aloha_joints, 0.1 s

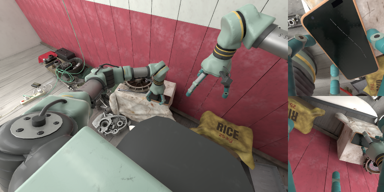R joints 98 6 -88 77 -122 116 123, 521 29 687, 0 0 -100, 0 100 0, 142, tips 0 -82 147, 71 41 147, -71 41 147. L joints 60 37 -72 81 -145 103 21, 543 250 428, 0 0 -100, 98 20 0, 83, tips 0 62 146, 37 -23 146, -35 -24 146. Torso joints 20. Camera 89 44 1050, 53 36 -77, 56 -83 0
[1.055, 0.639, -1.257, 1.412, -2.539, 1.804, 0.361, 0.59, 0.000, 0.062, 0.146, 0.037, -0.023, 0.146, -0.035, -0.024, 0.146, 1.717, 0.106, -1.533, 1.352, -2.122, 2.031, 2.147, 1.00, 0.000, -0.082, 0.147, 0.071, 0.041, 0.147, -0.071, 0.041, 0.147, 0.020]

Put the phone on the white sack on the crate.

[1.065, 0.618, -1.297, 1.373, -2.511, 1.753, 0.195, 0.48, 0.000, 0.035, 0.145, 0.034, -0.007, 0.144, -0.029, -0.004, 0.142, 1.717, 0.106, -1.533, 1.352, -2.122, 2.031, 2.147, 1.00, 0.000, -0.082, 0.147, 0.071, 0.041, 0.147, -0.071, 0.041, 0.147, 0.020]
